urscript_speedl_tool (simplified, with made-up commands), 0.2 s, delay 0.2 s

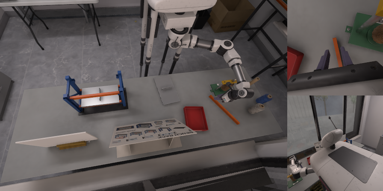R 642 913 443, -22 93 30, 81 0 59, 33. Base. Camera 981, 5 90 44, 100 -5 0

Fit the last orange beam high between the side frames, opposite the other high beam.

speedl(in_tool([-0.079, 0.011, 0.032, -0.02, -0.01, -0.03]), a=5)
rq_move(178)
set_base([0.000, 0.000, 0.00])
